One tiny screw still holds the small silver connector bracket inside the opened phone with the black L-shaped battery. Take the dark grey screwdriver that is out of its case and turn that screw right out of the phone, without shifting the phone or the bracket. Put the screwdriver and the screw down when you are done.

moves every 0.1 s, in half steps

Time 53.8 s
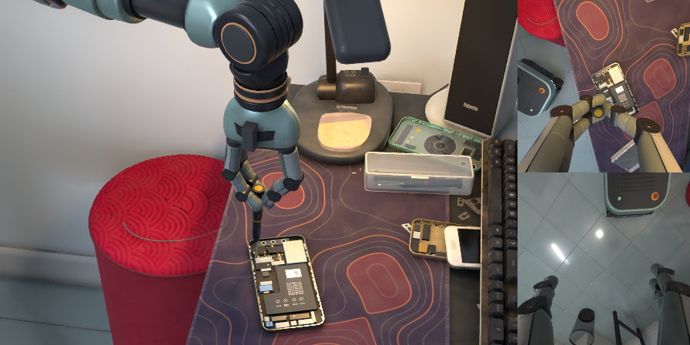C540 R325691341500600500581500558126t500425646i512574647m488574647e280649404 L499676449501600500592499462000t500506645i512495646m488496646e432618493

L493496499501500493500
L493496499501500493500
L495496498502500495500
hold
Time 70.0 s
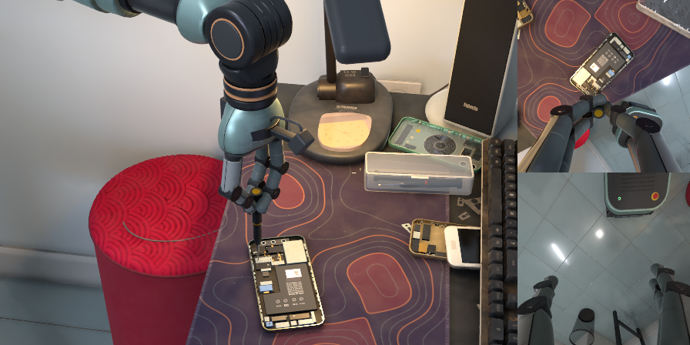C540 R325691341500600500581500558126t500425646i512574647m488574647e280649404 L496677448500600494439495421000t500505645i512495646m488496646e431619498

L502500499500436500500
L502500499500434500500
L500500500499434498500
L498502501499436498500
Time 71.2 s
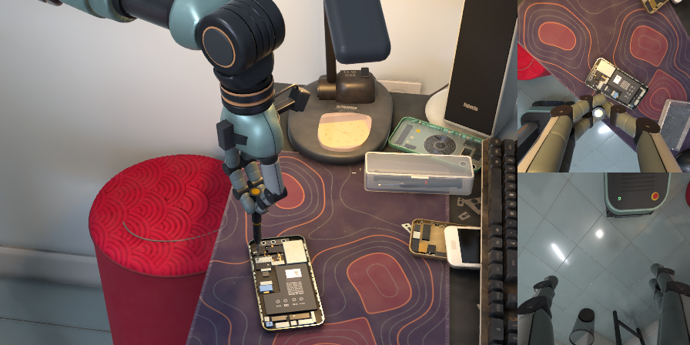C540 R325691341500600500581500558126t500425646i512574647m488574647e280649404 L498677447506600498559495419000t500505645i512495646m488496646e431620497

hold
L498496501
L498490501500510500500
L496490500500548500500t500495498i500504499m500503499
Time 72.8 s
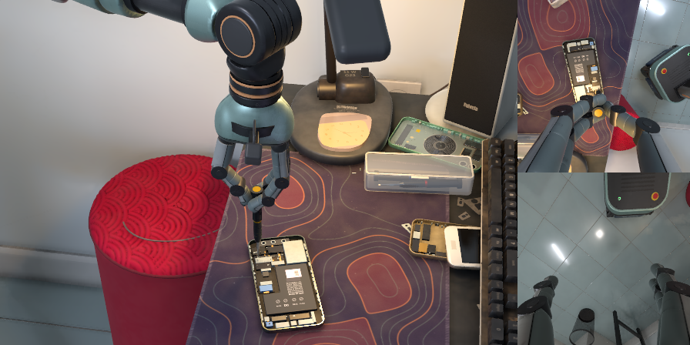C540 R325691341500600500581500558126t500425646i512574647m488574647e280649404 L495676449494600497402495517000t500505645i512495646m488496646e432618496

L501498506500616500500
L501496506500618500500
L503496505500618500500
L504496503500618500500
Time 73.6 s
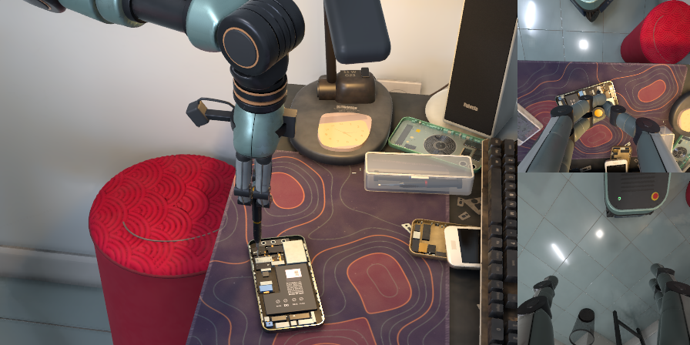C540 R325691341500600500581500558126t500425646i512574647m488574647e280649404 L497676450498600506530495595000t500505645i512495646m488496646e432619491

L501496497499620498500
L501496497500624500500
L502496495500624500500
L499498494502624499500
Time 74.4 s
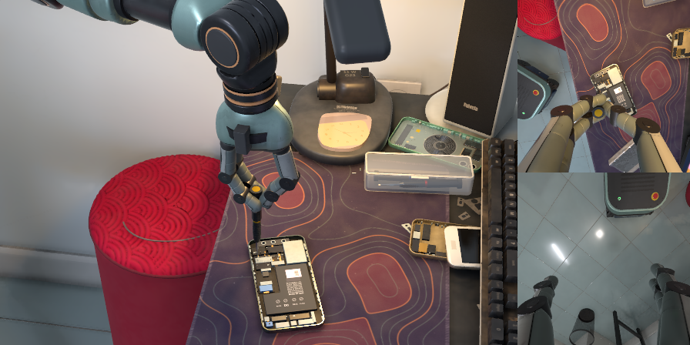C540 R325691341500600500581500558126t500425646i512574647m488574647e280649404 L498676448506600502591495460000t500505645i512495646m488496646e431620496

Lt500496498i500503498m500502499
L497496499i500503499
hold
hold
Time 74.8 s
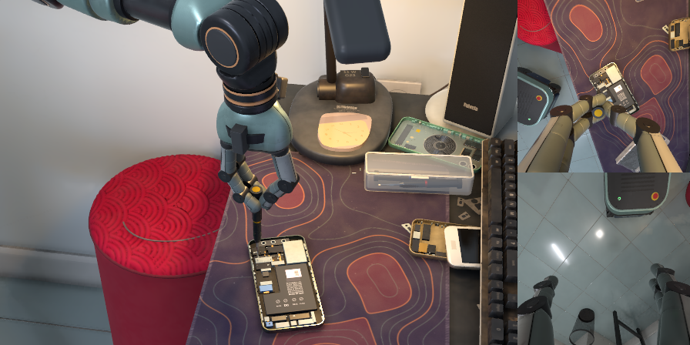C540 R326691341500600500581500558126t500425646i512574647m488574647e280649404 L498676448506600501589495455000t500506645i512495646m488496646e431620496

hold
hold
L497500499
L497502499
L497502499
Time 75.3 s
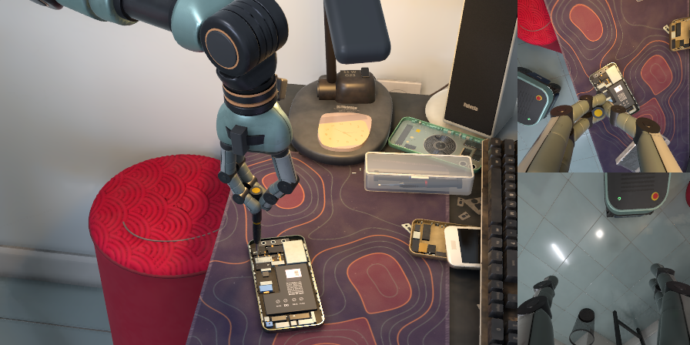C540 R325691341500600500581500558126t500425646i512574647m488574647e280649404 L498677448506600501589495455000t500506645i512495646m488496646e431620495

L497502502
L497502502
hold
L497502499t500495498i500504498
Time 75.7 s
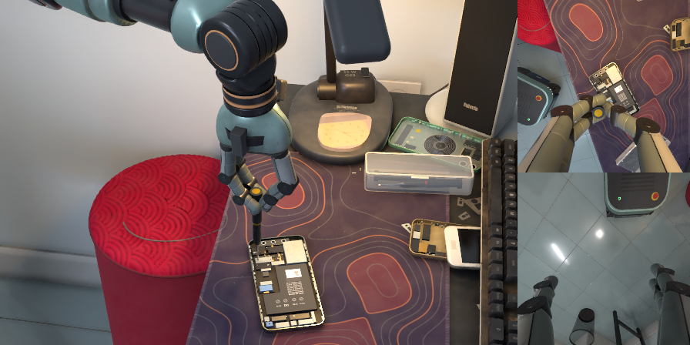C540 R325691341500600500581500558126t500425646i512574647m488574647e280649404 L498677448506600501589495455000t500506645i512495646m488496645e431620495

Lt500494498i500505498m500503499
Lt500494497
hold
L497500504500482500500
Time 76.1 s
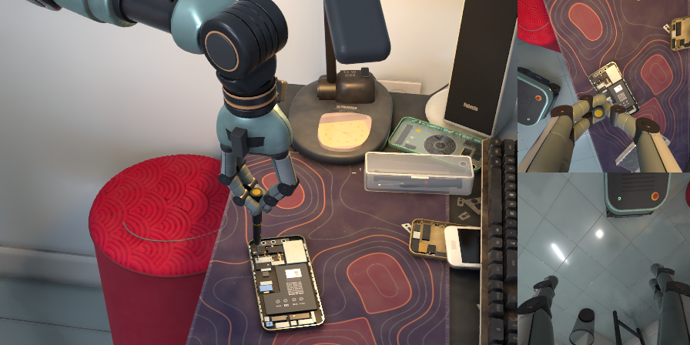C540 R325691341500600500581500558126t500425646i512574647m488574647e280649404 L498677448506600501589495455000t500505645i512495646m488496645e431620495

L497500504500456500500
L498502505500440500500
L497500504500436500500
L496500505500436500500
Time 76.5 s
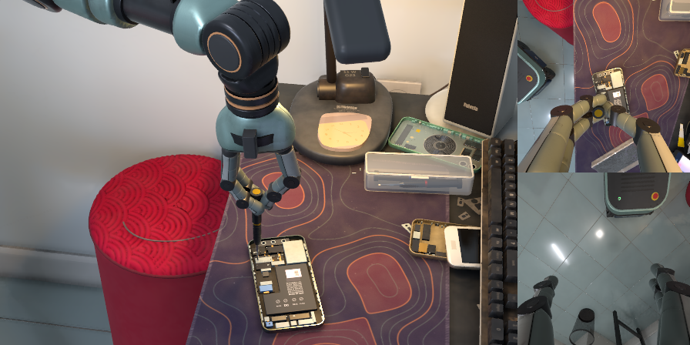C540 R325691341500600500581500558126t500425646i512574647m488574647e280649404 L498677448506600503599495491000t500505645i512495646m488496645e431620494

L496500505500436500500
L497500506500436500500
L498500505500436500500
L497500506500434500500
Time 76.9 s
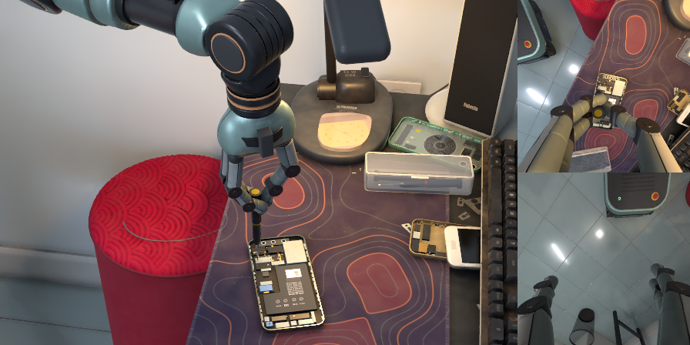C540 R325691341500600500581500558126t500425646i512574647m488574647e280649404 L498677449504600505593495536000t500505645i512495646m488496645e431620493

L496502505500434500500
L496500505500436500500
L493500504500434500500
L493500504500434500500
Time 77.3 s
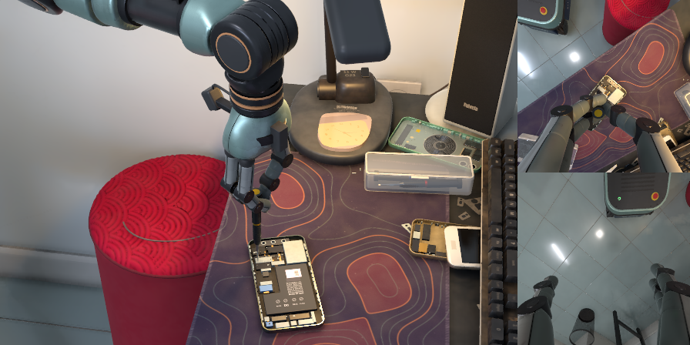C540 R325691341500600500581500558126t500425646i512574647m488574647e280649404 L498677450501600506567495574000t500505645i512495646m488496645e432620492

L496500505500434500500
L496500505500436500500
L495500503500436500500
L494500501500436500500
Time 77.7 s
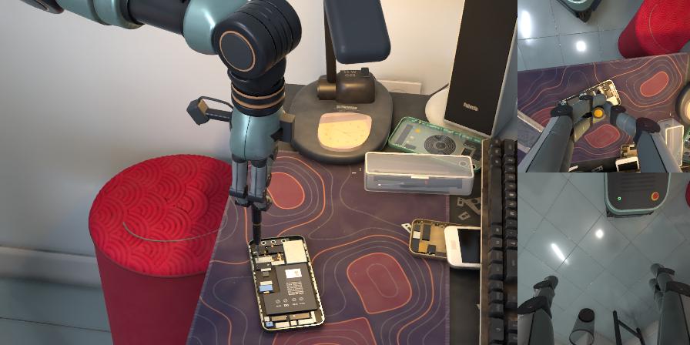C540 R325691341500600500581500558126t500425646i512574647m488574647e280649404 L497677450498600506532495594000t500505645i512495646m488496645e432619492

L494500501500434500500
L494500501500436500500
L492500502500434500500
L492500502500436500500
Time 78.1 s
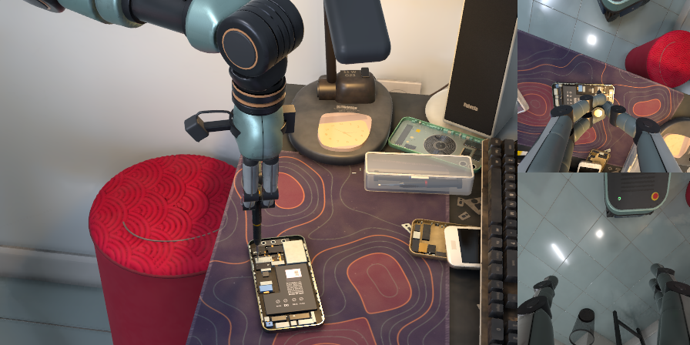C540 R325691341500600500581500558126t500425646i512574647m488574647e280649404 L496677450496600504481495598000t500505645i512495646m488496645e432619492

L494500501500436500500
L496500500500436500500
L495500498500436500500
L495500498500436500500
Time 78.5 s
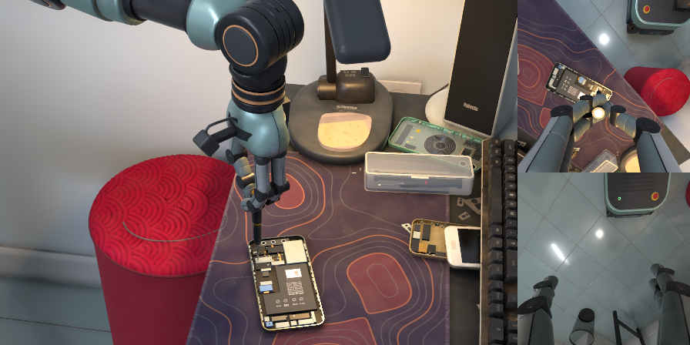C540 R325691341500600500581500558126t500425646i512574647m488574647e280649404 L496677450495600502439495579000t500505645i512495646m488496645e432619493

L495500498500436500500
L496500500498436501500
L496500500498436501500
L495502498500434500500
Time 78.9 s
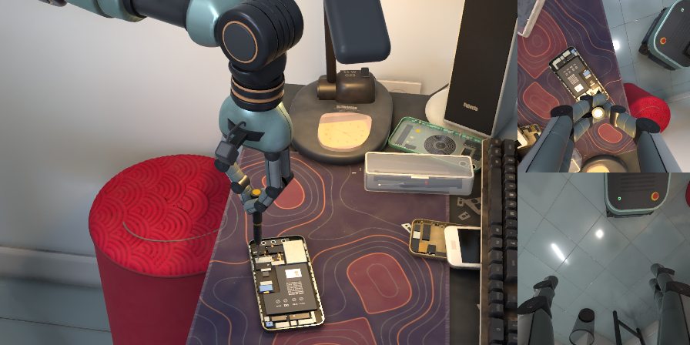C540 R325691341500600500581500558126t500425646i512574647m488574647e280649404 L495677449494600499410495544000t500505645i512495646m488496645e432618495

L495500498500434500500
L496500497500436500500
L498500497500436500500
L498500497500436500500
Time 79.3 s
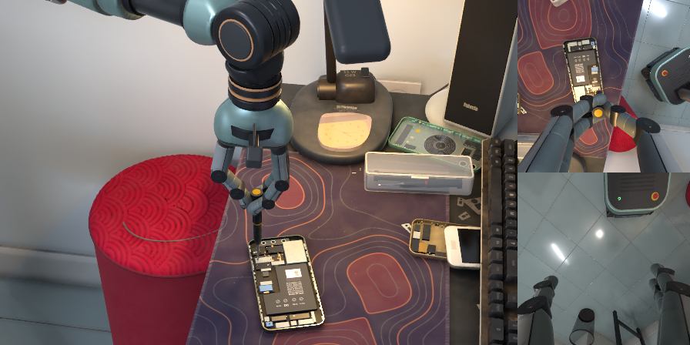C540 R325691341500600500581500558126t500425646i512574647m488574647e280649404 L495677449495600496400495499000t500505645i512495646m488496645e432618496

L496500497500436500500
L496500497500436500500
L499500498500434500500
L500500500498434501500
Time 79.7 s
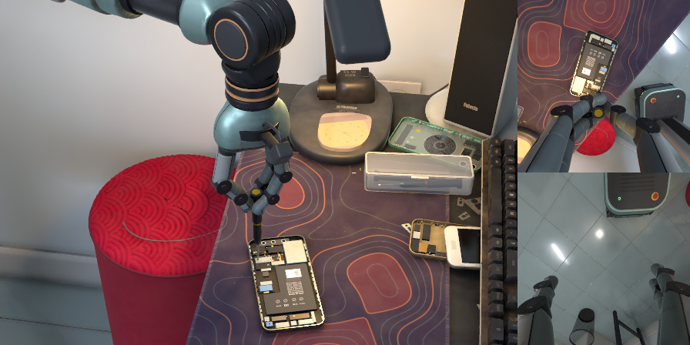C540 R325691341500600500581500558126t500425646i512574647m488574647e280649404 L495677448498600495411495454000t500505645i512495646m488496645e432619497

L500500500498436501500
L499500498500436500500
L499500498500436500500
L499502498500436500500
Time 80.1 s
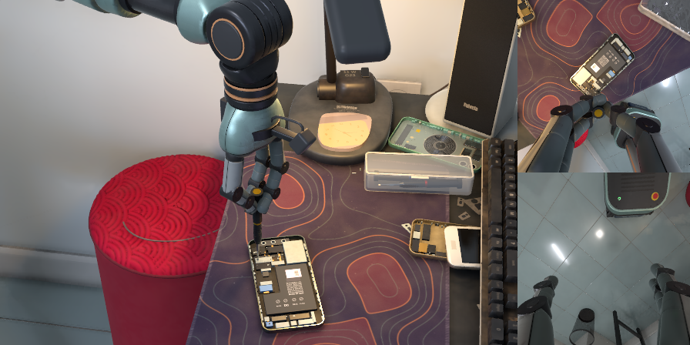C540 R325691341500600500581500558126t500425646i512574647m488574647e280649404 L496677447500600494441495419000t500505645i512495646m488496645e431619498

L500500500500434500500
L500500500500436500500
L502500499500436500500
L502500499500436500500
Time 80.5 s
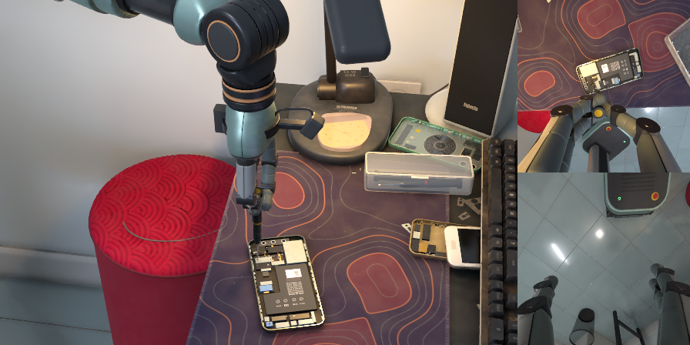C540 R325691341500600500581500558126t500425646i512574647m488574647e280649404 L497677447503600494484495401000t500505645i512495646m488496645e431619498

L500502500500436500500
L500500500500436500500
L499500503500436500500
L499500503500436500500
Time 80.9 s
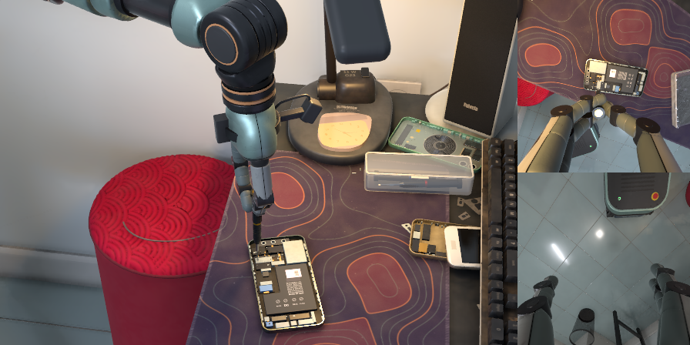C540 R325691341500600500581500558126t500425646i512574647m488574647e280649404 L497677447505600496529495405000t500505645i512495646m488496645e431619498

L499500503500436500500
L501500502500454500500
hold
hold
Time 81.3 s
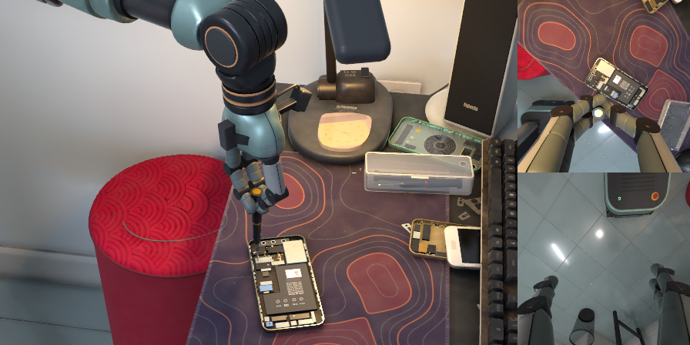C540 R325691341500600500581500558126t500425646i512574647m488574647e280649404 L498677447506600498558495419000t500505645i512495646m488496645e431620497

L497496502
L497490502500508500500
L494490501499546498500t500495498i500504498
L493494499499590498500t500496499i500503499m500502500
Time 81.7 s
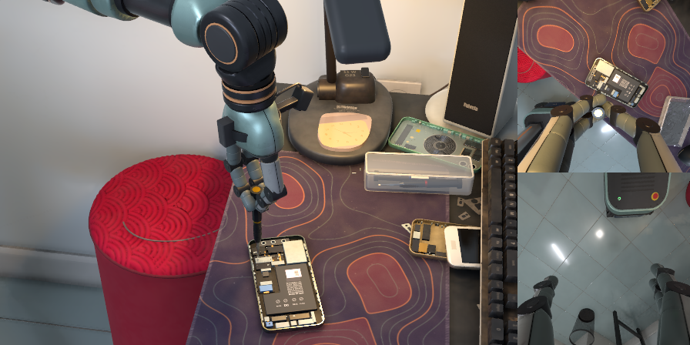C540 R326691341500600500581500558126t500425646i512574647m488574647e280649404 L498676447506600497548495412000t500505645i512495646m488496646e431619498

L490496499500614500500
L491496500500616500500t500495498i500504499m500503499
L492496502500616500500t500494497i500505498m500504498
L492498502502616499500
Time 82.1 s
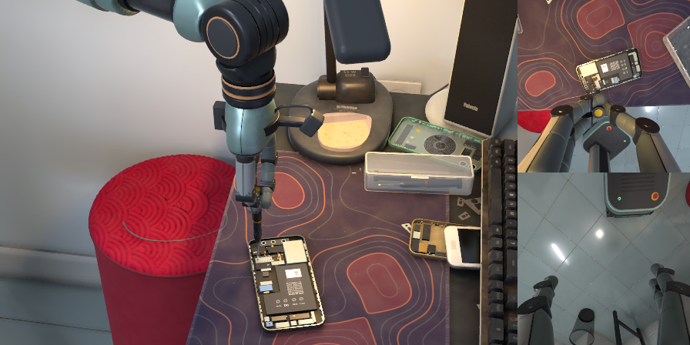C540 R325691341500600500581500558126t500425646i512574647m488574647e280649404 L496676447502600494467495406000t500505645i512495646m488496646e431618499

L493496504500614500500t500493497i500506498m500504498
L493496504500612500500
L494496506500612500500
L495498507500614500500
